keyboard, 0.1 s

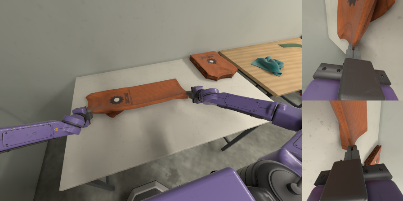R 249 571 546, -20 64 74, -16 -77 62, 5. L -360 570 391, -19 64 74, 16 77 -62, 5. Base. Head -17 50. Camera 648, 0 76 64, 100 0 0

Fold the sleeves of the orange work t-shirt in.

R> d2 f1 s5 z2 L> d1 f1 s4 z2
